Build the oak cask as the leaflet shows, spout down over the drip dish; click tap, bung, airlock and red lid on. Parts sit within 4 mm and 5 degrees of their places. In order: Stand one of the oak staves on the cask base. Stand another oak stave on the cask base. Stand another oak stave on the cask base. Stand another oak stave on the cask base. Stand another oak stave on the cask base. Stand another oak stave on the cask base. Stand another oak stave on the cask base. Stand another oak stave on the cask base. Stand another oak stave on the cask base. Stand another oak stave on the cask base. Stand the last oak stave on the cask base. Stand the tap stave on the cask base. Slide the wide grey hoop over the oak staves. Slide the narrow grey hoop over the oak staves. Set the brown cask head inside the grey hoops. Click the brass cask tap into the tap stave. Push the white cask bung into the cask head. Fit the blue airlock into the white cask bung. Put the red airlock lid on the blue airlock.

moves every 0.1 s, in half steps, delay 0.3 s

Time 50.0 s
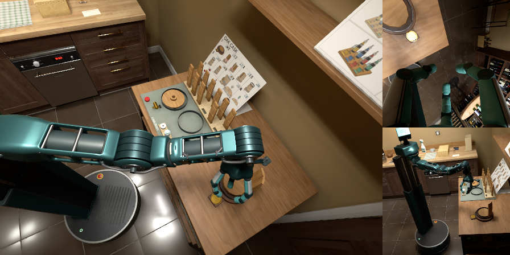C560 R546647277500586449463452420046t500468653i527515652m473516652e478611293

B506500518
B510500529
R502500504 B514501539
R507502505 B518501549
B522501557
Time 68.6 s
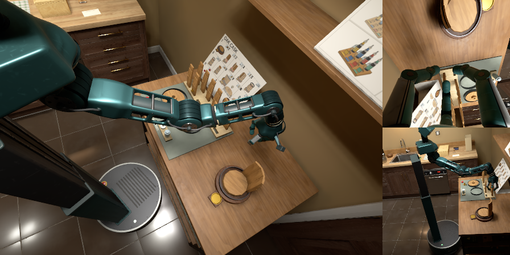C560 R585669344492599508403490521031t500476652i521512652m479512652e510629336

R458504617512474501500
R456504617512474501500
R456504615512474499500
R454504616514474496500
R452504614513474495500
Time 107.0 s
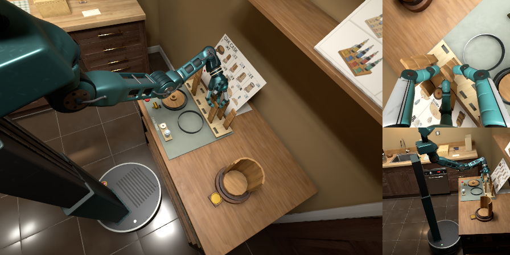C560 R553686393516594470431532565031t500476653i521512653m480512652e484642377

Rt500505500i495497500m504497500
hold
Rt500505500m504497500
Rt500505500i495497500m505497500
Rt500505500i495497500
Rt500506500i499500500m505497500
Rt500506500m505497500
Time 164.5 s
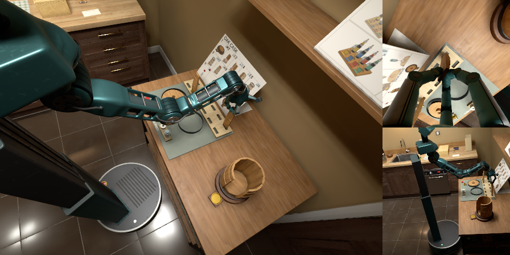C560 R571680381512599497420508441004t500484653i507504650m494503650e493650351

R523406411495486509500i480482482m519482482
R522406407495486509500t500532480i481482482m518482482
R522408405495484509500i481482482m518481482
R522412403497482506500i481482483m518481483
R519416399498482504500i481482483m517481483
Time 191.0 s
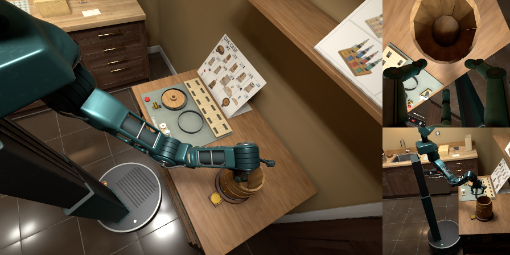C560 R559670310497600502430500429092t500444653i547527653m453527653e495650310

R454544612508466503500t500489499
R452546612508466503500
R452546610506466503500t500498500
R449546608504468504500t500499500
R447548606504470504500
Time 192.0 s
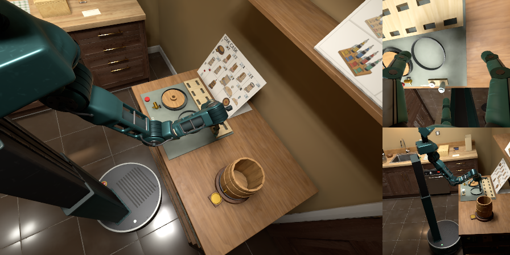C560 R532692372489599511483509402148t500416652i573542652m427542653e477667338

R439544605498474496500
R437542605497474492500
R437542603497474490500
R435540602497476490500
R438536595497478490500
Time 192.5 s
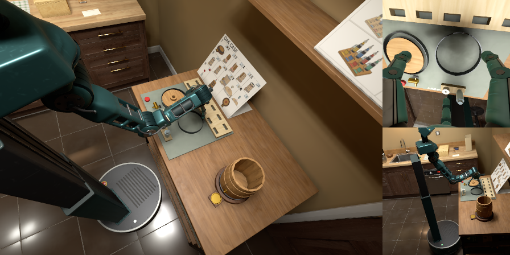C560 R518703397489599506505507400148t500416652i573542652m427542653e470669347

R446530580497482490500
R460522561499486492500
R474514539501490494500
R484508522
R493504509500498498500
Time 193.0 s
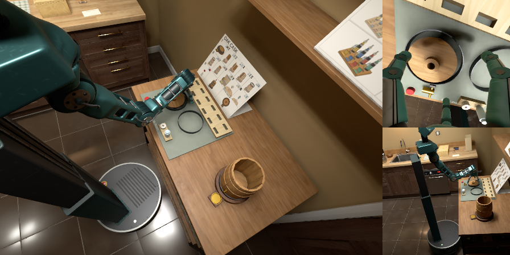C560 R501713423498600500528500404148t500416652i573542652m427542653e462668360

R498502504
R500500502
hold
hold
hold
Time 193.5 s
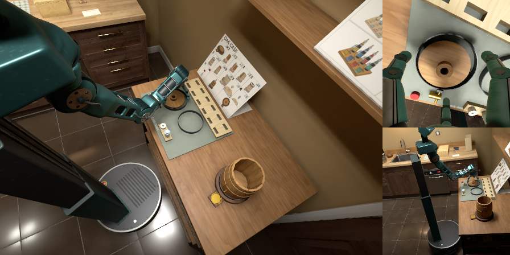C560 R498715427500600499531499405148t500416652i573542652m427542653e461668362

Rt500499500i501501500m499501499
Rt500492496i507504497m493504496
Rt500484490i514508491m486508491
Rt500479485i518510487m482511487
Rt500484487i515509488m485509488
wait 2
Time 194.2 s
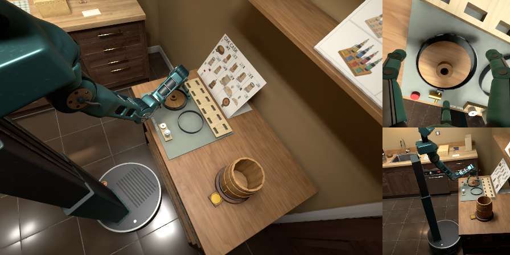C560 R498715428500600500531500405148t500400643i585549645m415549645e461668362

hold
hold
R500518498t500507506i495497503m505497503
R500536496502498500500i490494507m510494507
R500544496m505497502
R500538500t500504503i497498502m504498502
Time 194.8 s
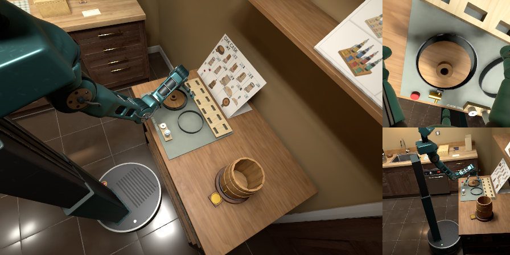C560 R498715427500600500531500405148t500392635i594554638m406554637e461668362

R500526500t500504503i498499501m503498502
R500516500t500504503i499499501
Rt500504502i490494506m507496504
Rt500501501i499499501m500500501
Rt500505503i493496504m506496504
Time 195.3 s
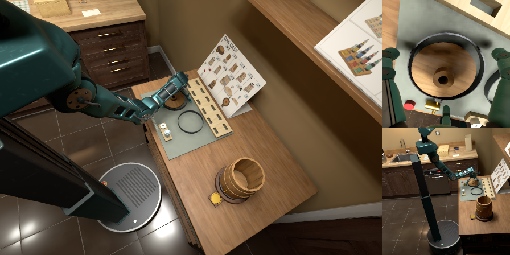C560 R498724427500600500532500405148t500400643i586549643m414550642e460669360

Rt500499500i504502497m498501499
Rt500501501i500500501m500500501
Rt500503503i499499502m501499502
Rt500505503i497499502
Rt500505503i495497503m505497503
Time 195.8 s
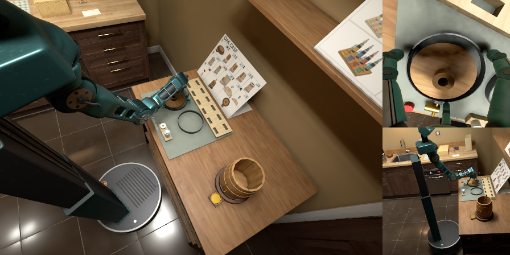C560 R498725427500600501532500405148t500404645i582547646m418548646e460669360

Rt500505502i495497503m505497503
Rt500503502i497498502m505497503
Ri497498502
Rt500502501i501501499m503498502
Rt500503502m499501500
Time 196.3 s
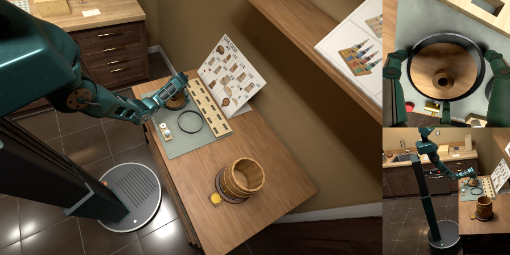C560 R498725427500600501532500405148t500411650i576544650m423544650e460669360

Rt500500499i499500501m501500501
Rt500508502i487493505m512493504
Rt500518505i475486508m525485507
Rt500525506i467481507m533481507
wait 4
R500484500
R500464500
R502450500
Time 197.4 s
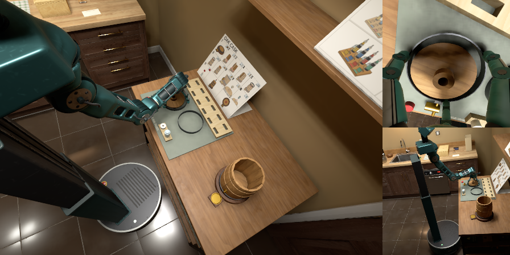C560 R498725427500600501532501405148t500414651i574543651m426543651e460669360

R504448498498502500500
R520444484498508500500
R541440469500514500500
R569442450500522502500
R588448436498528502500
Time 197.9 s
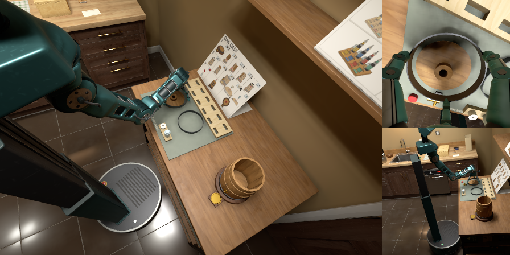C560 R499715427500600500531500405148t500414651i574543651m426543651e461668361

R596454425498532500500
R594460421498534500500
R596460419500534500500
R592460418498534500500
R589458416498534498500
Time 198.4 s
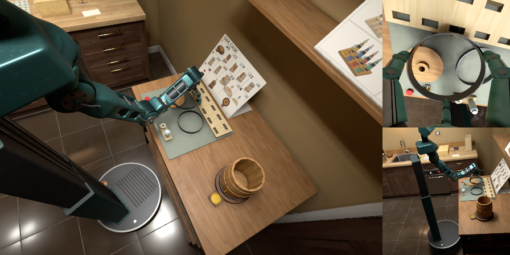C560 R519701411500600500508500400148t500414651i574543651m426543651e472665356

R585458412498532498500i470482506m531481506
R581456409500532500500
R578454405500534500500
R574452403500534500500
R568450402498532500500
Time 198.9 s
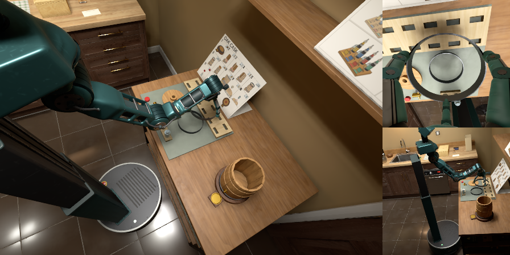C560 R540692392499600500481499402148t500414651i574543651m426543651e482661350

R564450401498532500500i470481507m531481507
R561450397500532502500i470481507m531481507
R557452393502532502500i470481506m531481506
R555454391502532500500i470481506m531480506
R550462386500532500500i470481506m531480506
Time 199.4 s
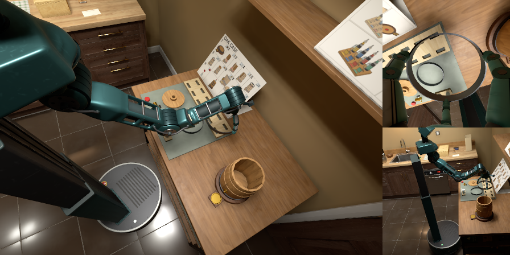C560 R559680366498600500452499412148t500414651i574543651m426543651e494652340

R546470382500532500500i470481507m531480507
R539484379500532500500i471481507m531480507
R531496378498534498500i471481506m531480506
R521506379496534496500i471481506m531480506
R512512388495534494500i471481506m531480506
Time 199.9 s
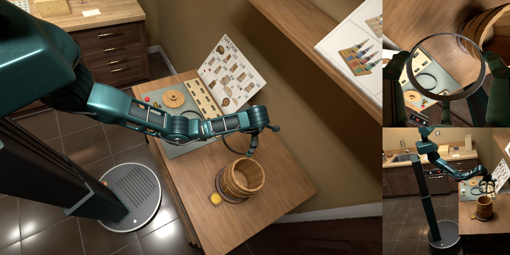C560 R573669337497600502429499430148t500414651i574543651m426543651e504642325

R503514413496528496500i471481507m531480507
R499514436498520498500i471481507m531480507
R500508464498512498500i471481506m531480506
R500504482i471481506m531480506
R499500494500502500500i471481506m531480506
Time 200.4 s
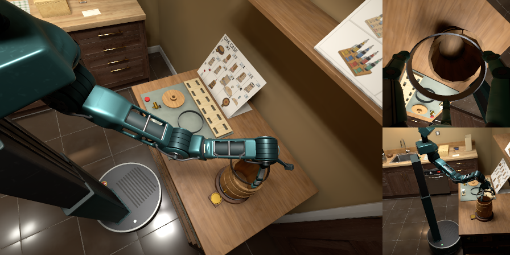C560 R578671306500600501411500455148t500414651i574543651m426543651e503639311

R500498498500502500500i471481507m531480507
R500498500i471481507m531480507
Ri471481506m531480506
Ri471481506m531480506
Ri471481506m531480506
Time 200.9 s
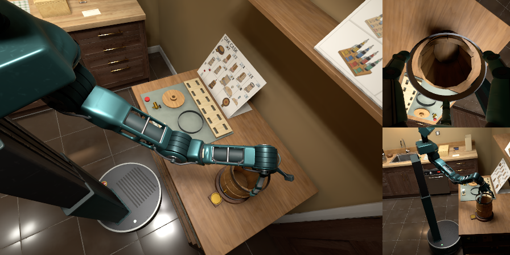C560 R579672302500600500409500459148t500414651i574543651m426543651e503639310

Ri471481506m531480506
Ri471481506m531480506
R498500500i471481506m531480506
R498508500500500498500i472481506m531479506
R498518500i472481506m531479506
R500522500i472480506m531479506
R500522500i472480507m531479507
R500528500i472480507m530479507
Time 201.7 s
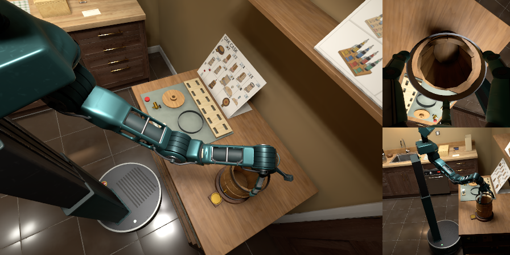C560 R579674302501600500409501459148t500414651i574543651m426543651e502641310

R498534500i472480506m530479506
R500538500i472480506m531479506
R500536500i472480506m531479506
R498532500i472480506m530479506
R498524500500500498500i472480506m530479506
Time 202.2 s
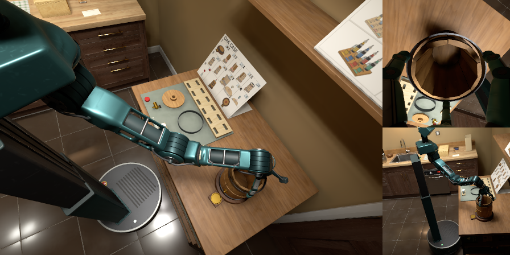C560 R579682302501600500409501459148t500414651i574543651m426543651e501643310

R498514500i472480506m530479506
Ri472480506m530479506
Ri472480507m530479507
Ri472480507m530479507
R500500500t500518505i479485506m523484506
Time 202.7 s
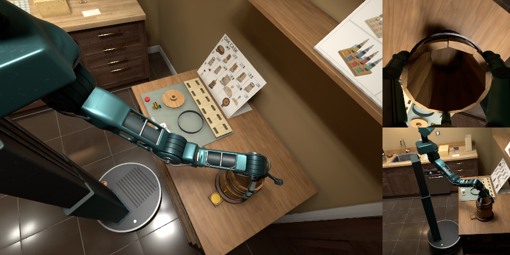C560 R578688302501600500409501459148t500414651i574543651m426543651e499645311

Rt500506502i493495503m508495503
Rt500499500i501500500m499500500
Rt500499500i501501500
Rt500499500i501501500m499501500
Rt500498499i501501499m499501499
Rt500495497i504502497m496502497
Rt500494496i505503496m495503496
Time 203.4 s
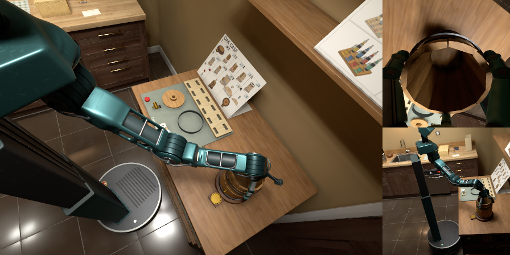C560 R579688302501600500409501459148t500412651i576544650m424544651e499645311

Rt500496497i504502497m496502497
Rt500499499i502501499m498501499
hold
hold
hold
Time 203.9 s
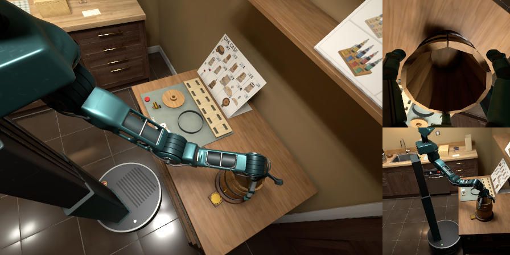C560 R579688302501600500409501459148t500407647i580546647m420546647e499645311

Ri499500500
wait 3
R500480500t500502501i499499501m501499501
R500460500t500504502i496498502m506497503
R500448500t500501501i500500501m501499501
R500450500t500504502i495497503m506496503
R500450500t500509503i488493505m513493505
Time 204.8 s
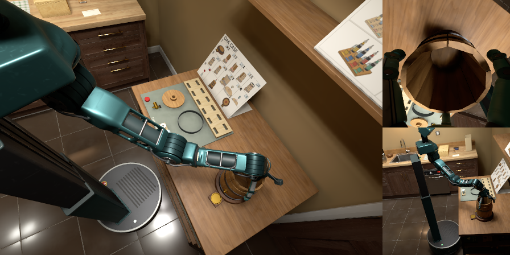C560 R578687302501600500409501459148t500407647i580546647m420546648e499645311

R496452504500498502500t500499500i501500500m498501499
R487456526498490504500
R475462551495482507500
R461484581491474509500
R451504602489466509500
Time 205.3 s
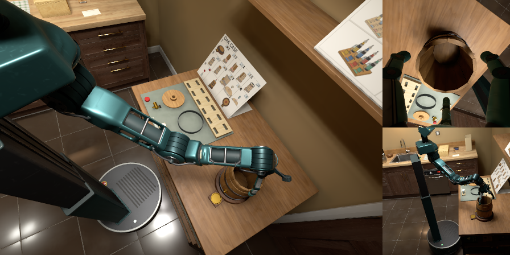C560 R578673303501600500409501458148t500412650i574543651m427542651e502641311

R445522609489464509500
R443530609491464509500
R443538605493464507500
R445544601495464507500
R442552597499466506500
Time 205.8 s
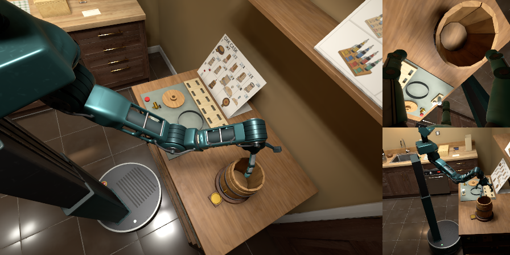C560 R568671323496600492422492438148t500409649i579546649m421546649e500647322

R444558593503468506500
R443566589507470505500
R443568587508470503500
R441570585508472503500
R441570583510472501500
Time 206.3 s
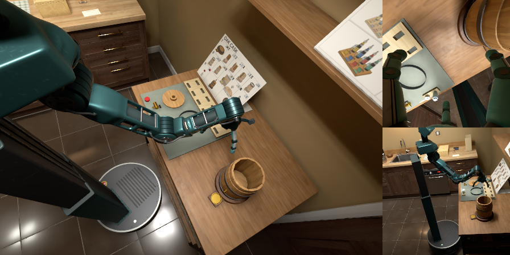C560 R553684349495599486445486417148t500409649i579546649m421546649e490658335

R440570581510474499500
R438570581510476497500
R440566577510478497500
R445560568512482497500
R455546553510486497500
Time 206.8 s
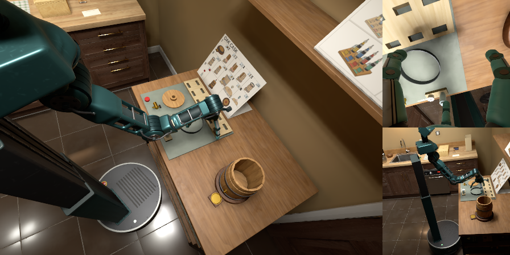C560 R536704373497600493471492405148t500409649i579546649m421546649e473669342

R468534538506490497500
R480520522504494498500
R489510511
R497504506502498500500
hold
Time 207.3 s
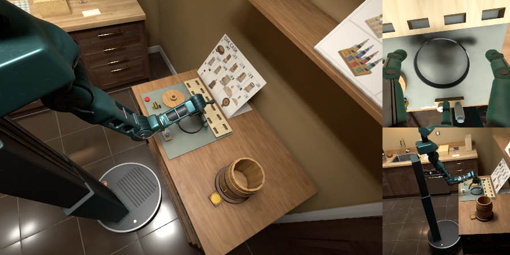C560 R525716387500600499483499401148t500409649i579546649m421546649e464673343

hold
hold
hold
R500514498
R502528498
R500532498
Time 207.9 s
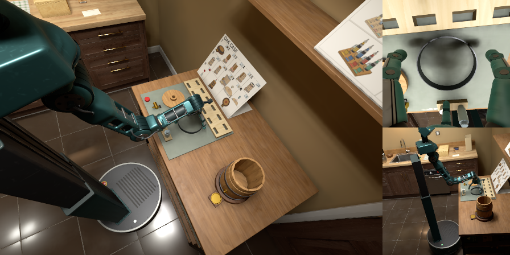C560 R524717389500600500485500401148t500409649i579546649m421546649e463674343

R500526500
R500520500
R500512500
hold
R500502500
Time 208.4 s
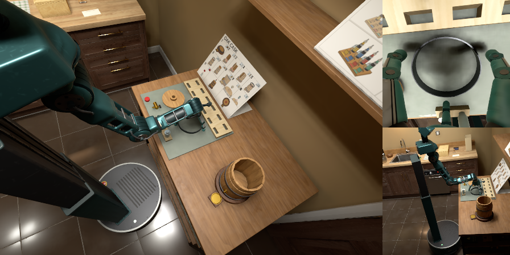C560 R524723389500600500485500401148t500409649i579546649m421546649e462674343

R500500500
hold
Rt500504502i496498502m502499501
Rt500507504i494497504m504497503
Rt500506503i494497503
Ri495497502m504498503
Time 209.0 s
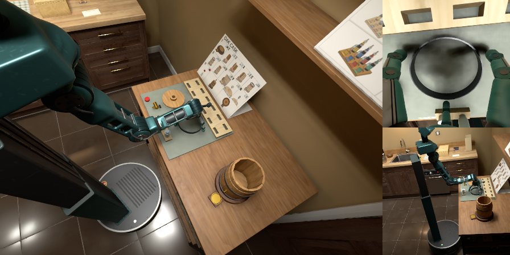C560 R524725389500600500485500401148t500409649i579546649m421546649e462674342

Rt500502501i494497501m505497502
Ri495497500m505497501
Rt500503500i499500500m505497500
Rt500504500m501500500
Rt500504501i493496502m506496502
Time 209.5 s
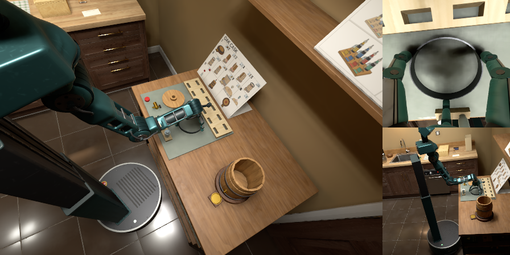C560 R524725389500600500485500401148t500416653i571541653m427542652e462674342

Rt500513504i480488504m519489505
Rt500522505i467481504m532481505
Rt500525505i465480504m535480505
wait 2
R500482500i466481503
R502460498
R513442491500504500500
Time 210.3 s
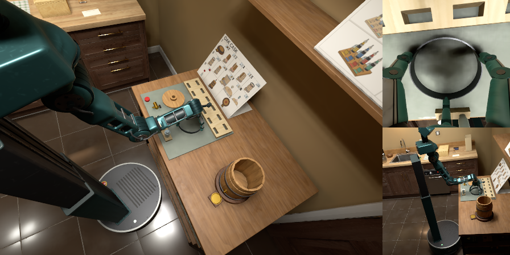C560 R524724389500600500485500401143t500419653i568540653m431540653e462674342

R526432479500508500500
R548422463500514500500
R567416448500518500500
R576416437498520502500
R579418431498522502500
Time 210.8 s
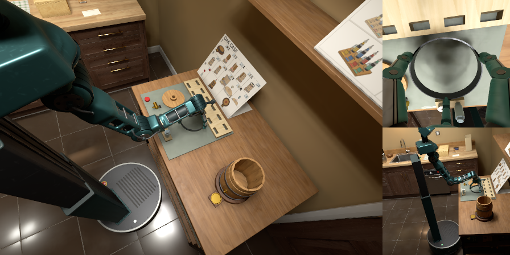C560 R529710384500600500480500402143t500419654i568540653m431540653e467672342

R579422427498522500500
R578424425498522500500
R576426421498522502500
R574426418498524504500
R569430412499524506500
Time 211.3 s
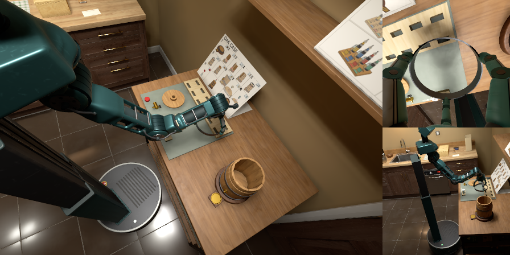C560 R547691369499600500463499407143t500419654i568540653m431540653e482664340

R566432408499526506500
R562444401500528504500
R557456391500532502500
R548474382502536496500
R539490377501538492500
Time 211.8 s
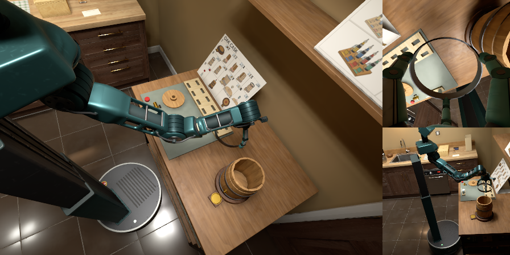C560 R567672343494600500441496419143t500419654i568540653m431540653e502644328

R527506380499540490500
R522512387497538492500
R512514410495530494500
R509510435496522496500
R504508465498514498500t499524504i466482503m534479504
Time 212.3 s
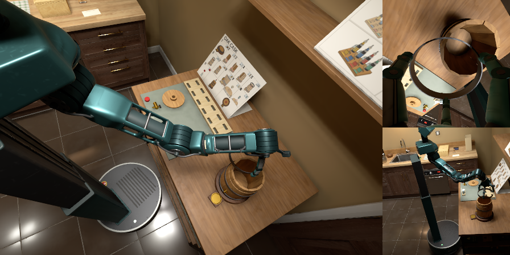C560 R577670312499600502417500444143t500419654i568540653m431540653e504639313

R502504482498508500500t499524504i466482503m534479504
R499502494t499524504i465482503m534479504
R500500498t499524504i465482503m534479504
Rt499524504i465482503m534479504
Rt499524504i465482503m534479504
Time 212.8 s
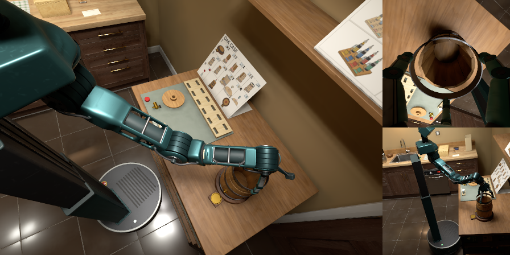C560 R579672302500600500411500454143t500419653i568540653m431540653e503638309

Rt499524504i465482503m534479504
Rt499524504i465482503m534479504
Rt499524504i465482503m534479504
Rt499524504i465482503m534479504
Rt499524504i465482503m534479504
R500508500t499524504i465482503m534479504
R500516498500500498500t499524504i465482503m534479504
R500520498t499524504i465482503m534479504
R500518500t499524504i465482503m534478504
R500522500t499524504i465482503m534478504
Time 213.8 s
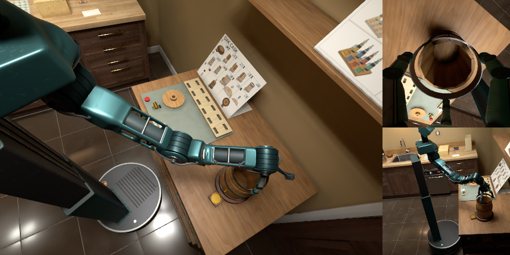C560 R579673302500600500411500454143t500419653i568540653m431540653e503639309

R500526500t499524504i465482503m534478504
R498526500t499524504i465482503m534478504
R498520500t499524504i465482503m534478504
R500510500t499524504i465482503m533478504
R500502500t499523504i465482503m533478504
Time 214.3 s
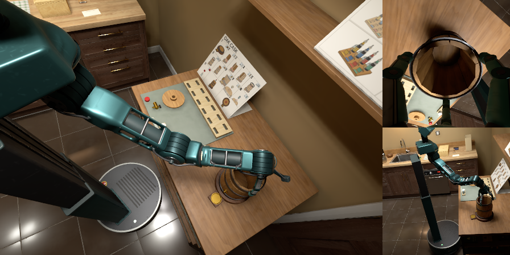C560 R579680302500600500411500454143t500419653i568540653m431540653e502641309

Rt499523504i465482503m533478504
Rt499523504i465482503m533478504
Rt499518504i473487504m525484505
Rt500506502i491496503m508495503
Rt500499500i501500500m499500500
Rt500499500i501501500
Rt500499500i501501500m499501500
Rt500498500i501501500m498501500
Rt500496499i503502500m497502499
hold
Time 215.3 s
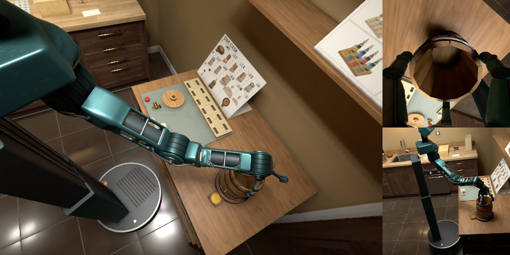C560 R579682302501600500411501454148t500417653i570541652m429541652e501642310

Rt500499499i503502499
Rt500500499
Rt500500499
hold
Rm499500500
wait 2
R500480500t500508501i495497501m505497501
